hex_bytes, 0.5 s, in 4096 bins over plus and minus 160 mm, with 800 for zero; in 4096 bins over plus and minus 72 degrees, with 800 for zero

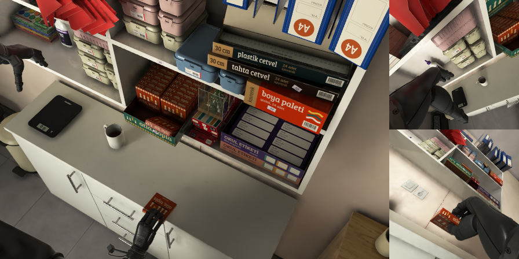R -155 1408 611, 46 24 86, 11 -97 21, 14, tips 16 33 123, 21 63 125, 4 63 125, -12 62 121, -28 61 110. L -505 862 835, 0 100 0, -42 0 -91, 96, tips 15 12 123, 21 -106 124, 4 -106 125, -13 -107 122, -28 -104 102. Camera 1470, 0 81 59, 100 0 0

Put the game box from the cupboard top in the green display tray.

829A2380F89988E819FED7EC8047FB800800800800800800800800800800800800800800800800800800000800800800800800800800800800800800800800800800
